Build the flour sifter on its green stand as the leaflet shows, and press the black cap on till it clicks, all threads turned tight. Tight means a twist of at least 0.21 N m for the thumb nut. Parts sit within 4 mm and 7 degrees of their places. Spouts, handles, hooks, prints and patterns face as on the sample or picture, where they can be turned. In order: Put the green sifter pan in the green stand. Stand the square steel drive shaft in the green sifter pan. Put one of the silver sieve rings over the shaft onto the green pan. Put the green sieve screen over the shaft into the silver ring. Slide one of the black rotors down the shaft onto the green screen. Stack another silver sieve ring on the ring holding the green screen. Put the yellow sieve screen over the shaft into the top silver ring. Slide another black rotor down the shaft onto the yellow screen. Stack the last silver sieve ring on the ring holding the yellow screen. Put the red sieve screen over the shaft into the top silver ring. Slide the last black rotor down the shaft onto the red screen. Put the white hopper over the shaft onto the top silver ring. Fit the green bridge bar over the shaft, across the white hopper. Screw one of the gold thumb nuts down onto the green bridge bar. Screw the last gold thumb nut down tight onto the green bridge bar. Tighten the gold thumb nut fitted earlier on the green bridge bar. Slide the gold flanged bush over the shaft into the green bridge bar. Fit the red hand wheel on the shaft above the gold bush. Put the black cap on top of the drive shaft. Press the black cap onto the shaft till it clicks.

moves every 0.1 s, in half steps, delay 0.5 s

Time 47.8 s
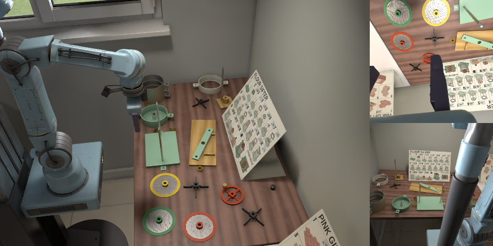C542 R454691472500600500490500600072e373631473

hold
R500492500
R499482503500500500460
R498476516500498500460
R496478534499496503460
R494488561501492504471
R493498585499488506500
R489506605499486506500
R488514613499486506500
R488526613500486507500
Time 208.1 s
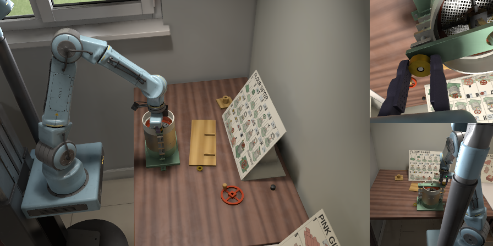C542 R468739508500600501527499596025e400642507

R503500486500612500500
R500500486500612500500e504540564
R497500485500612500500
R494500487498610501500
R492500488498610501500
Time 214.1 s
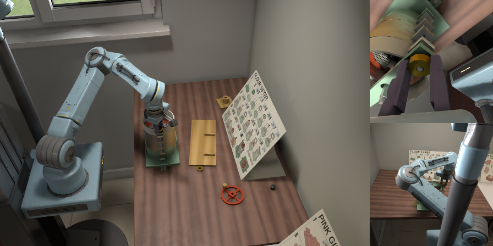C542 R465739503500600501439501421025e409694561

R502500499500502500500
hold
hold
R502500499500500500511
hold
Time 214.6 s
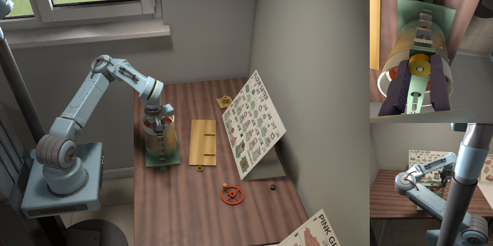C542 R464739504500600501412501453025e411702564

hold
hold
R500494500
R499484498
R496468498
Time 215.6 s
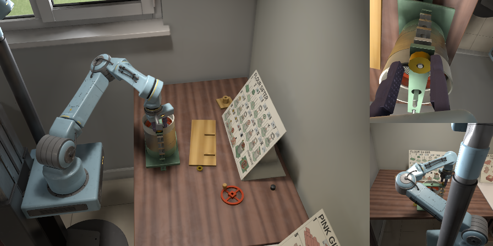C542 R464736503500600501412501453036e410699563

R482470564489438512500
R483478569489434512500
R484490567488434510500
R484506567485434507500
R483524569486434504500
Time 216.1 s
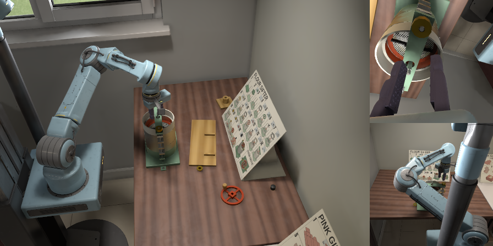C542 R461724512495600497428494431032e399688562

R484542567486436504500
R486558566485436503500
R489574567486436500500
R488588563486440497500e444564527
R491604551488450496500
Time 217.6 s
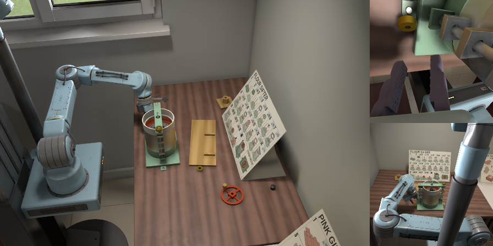C542 R453775551515593466547463420032e364723576

R508508502
R517518504
R522524505
R524526504
R519524504
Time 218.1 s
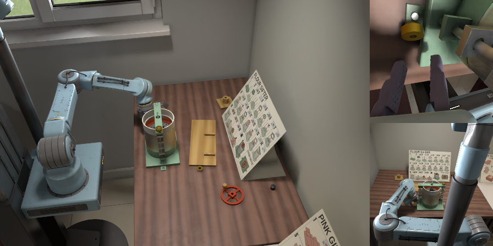C542 R453779551515593467547464420032e364726576

R513518506
hold
R503502501
R502500499500500500481
hold
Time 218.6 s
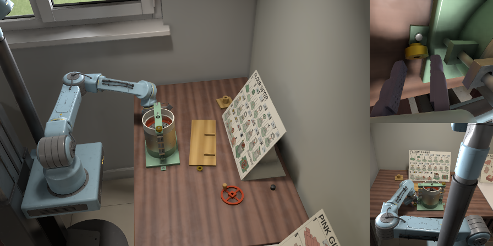C542 R458785552515593467547464419032e369731577

hold
hold
R500498500500500500490
R500498500500500500490
R499500498500500500490
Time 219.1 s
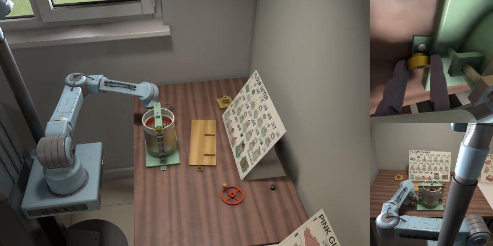C542 R459786553515593467547464420027e370732577

hold
hold
hold
hold
hold
R498490504
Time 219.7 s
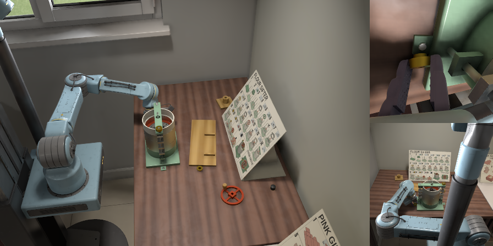C542 R459786553515593467547464420025e370732577

R496476512
R493454526
R493434533e486460497
R493408526
R496392512
R501376504
R501374502
R501378497499498503500
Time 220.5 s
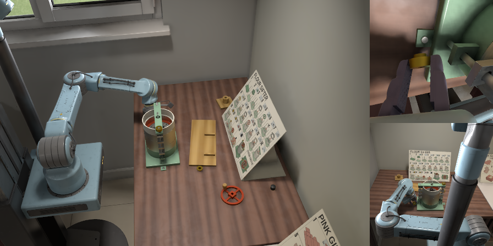C542 R458779557515593467547464420025e368725576

R502386496498494508500
R510410489499488520500
R514442481496482531500
R517470475493474540500
R518488472490468547500
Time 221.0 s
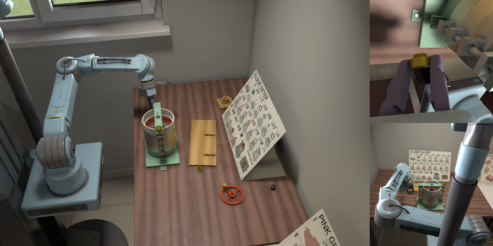C542 R458747559515593467547464420025e368701571

R519498471484466549500
R521498470480464546500
R521498470480466542500
R518500472478468536500
R512510482484478523500
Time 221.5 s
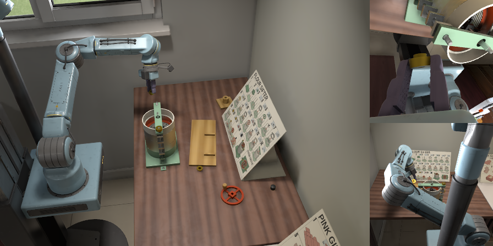C542 R461729554496593464569477431025e384680561

R506518491490488511500
R501514494
hold
hold
hold
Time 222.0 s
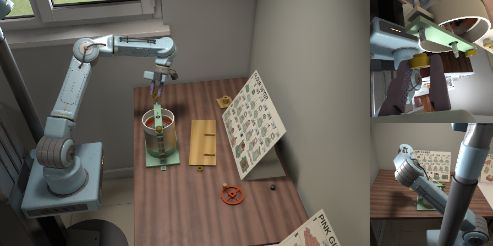C542 R466729546476579444591499459025e400678556

R498504501
R498510501498500501500
R498510501
R500508500
R500506500
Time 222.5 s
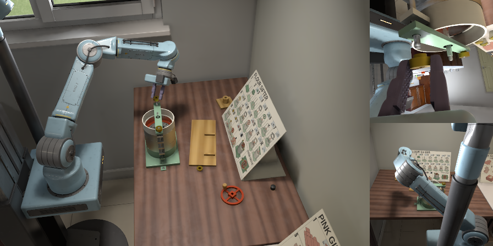C542 R466732546476577441593500462025e400680556

R500506500
R500506500
R500504500
hold
hold
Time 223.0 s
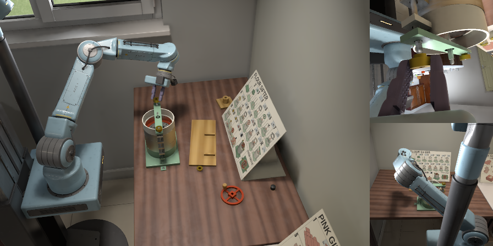C542 R466734546476576440593500462025e400681557

R500504500
R500508500
R500510500
R500510500500500500510
R500506500500500500509
hold
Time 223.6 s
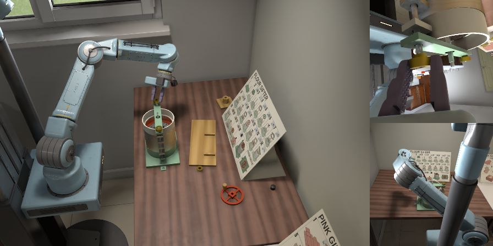C542 R466735546475576440593500462025e400682558

hold
hold
R502500499504500499500
R506500498509500496500
R505502497521500491500
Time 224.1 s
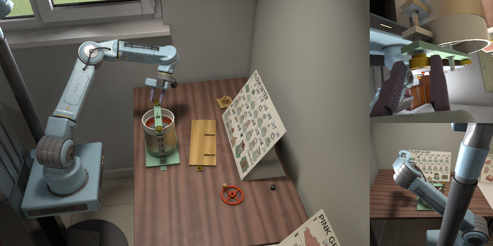C542 R466737546475576440593500462034e400683558

R500504500535500487500e474470489
R498504501547500481500
R501504502554500477500
R503502501555500478500
R501502502547500481500
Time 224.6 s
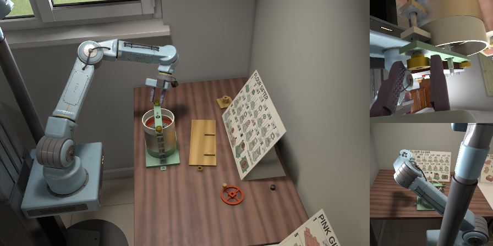C542 R467737545478582447593501462034e399680557

R501500502536500486500
R499500503522494490500
R502500506511472495500
R501500509504444499500
R502500511501414502500
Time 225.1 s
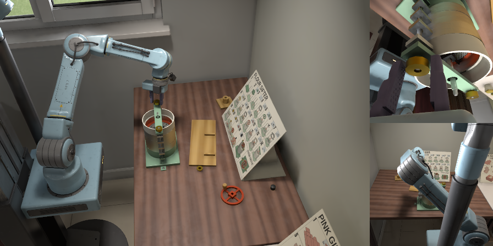C542 R467738545495599490593501462034e390667549

R499500513498396501500
R495498515500390500500e514470460
R493498514500390500500
R492500513500390500500
R489500509500388500500
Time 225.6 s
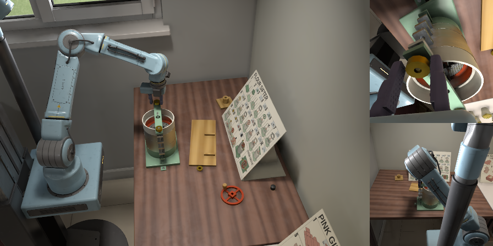C542 R467739547499600501600501503034e391659541

R485500507500386500500
R483500504500388500500e509480463
R484500501500388500500e509482466
R484500498500388500500e510484465
R486500493500390500500e509484463
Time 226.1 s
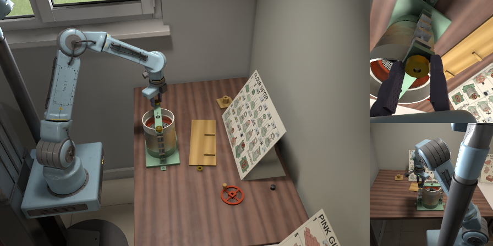C542 R465738551499600500546500589034e396651529

R488498489500388500500e510486465
R490500488500388500500
R492500488500390500500
R496500486500392500500
R499500484500394500500
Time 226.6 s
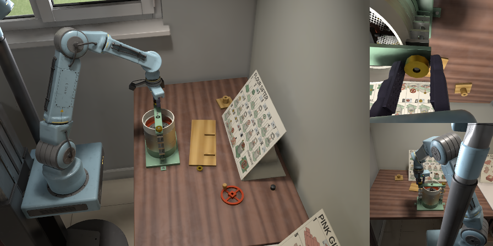C542 R461738551500600500444500583034e399646519

R502500484500396500500
R504500488500398500500e510496479
R507500488500398500500e511498483
R510500489500398500500e514498481
R512500490501396502500e519500481
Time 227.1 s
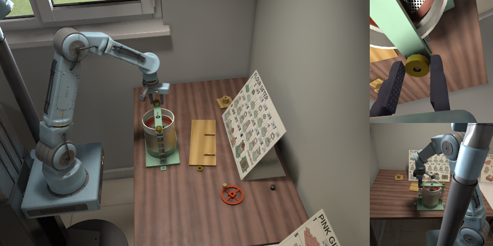C542 R459738547500600500400500492034e402643510

R513500494501396502500e520502482
R512500497500404500500e517502486
R511500498500418500500
R509500499500440500500
R505500504500470500500
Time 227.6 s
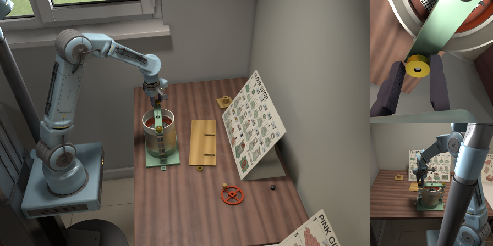C542 R461738544500600500451500413034e406643504

R500500507500492500466
hold
hold
hold
hold
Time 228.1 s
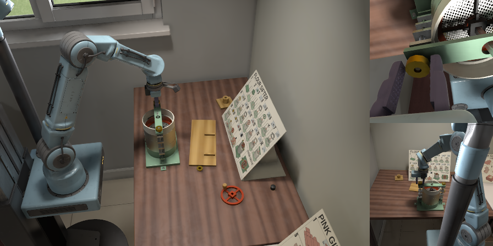C542 R464738543500600500515500401034e410643502

hold
R498500501500512500500
R496500501500536500500
R492500503500562500500
R491500504500584500500
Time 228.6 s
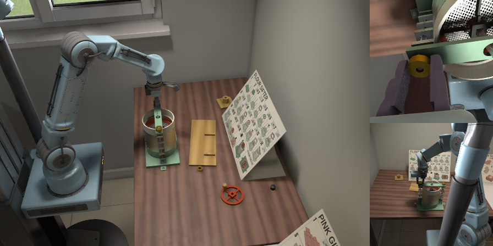C542 R464738544500600499515499401026e410643502

R490500507500600500500
R491500508500604500500
R492500510502604499500e479500523
R493500512500606500500
R496500512500606500500
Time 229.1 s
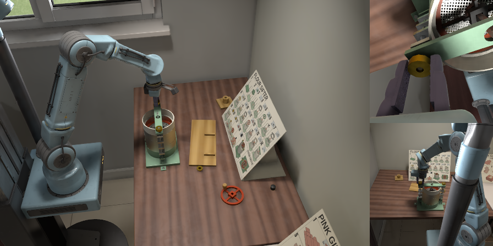C542 R462738544500600499472499404026e408643503

R499500513500606500500
R502500513500608500500
R504500514500610500500
R506500513500610500500e484510534
R509500511500610500500
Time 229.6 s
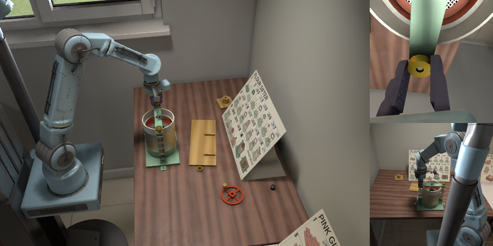C542 R460738546500600500404500471026e403643509

R511500510500610500500
R512500507499610498500
R512500504499610498500
R513500501500610500500e486518540
R513500498500608500500e485520543
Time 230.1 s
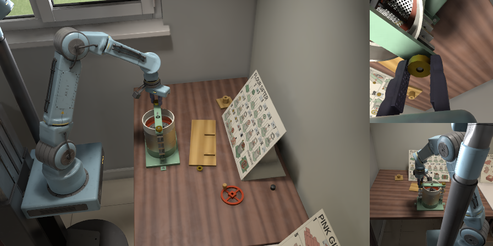C542 R460738549499600500426499567026e400645517

R512500497500608500500e486522540
R511500495500608500500e486522540
R509500492500608500500e484524541
R508500490500610500500
R505500490498608501500
